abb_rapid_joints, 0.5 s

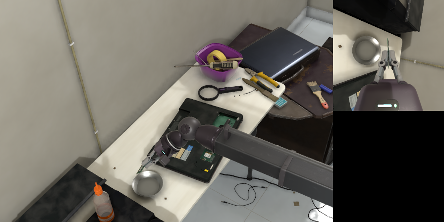R joints -49 162 190 41 -57 57, 580 784 134, -6 78 -63, 38 60 70, 1. Torso joints 317. Camera -341 764 1292, 70 -5 -71, -14 -99 -7
MoveAbsJ [-49.4,162.3,189.9,41.2,-56.6,57.4], vmax, fine, tool0;
g_MoveTo 1.0;
Set_torso [316.9];

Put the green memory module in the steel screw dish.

MoveAbsJ [-49.0,160.2,187.7,41.6,-56.8,56.5], vmax, fine, tool0;
g_MoveTo 0.0;
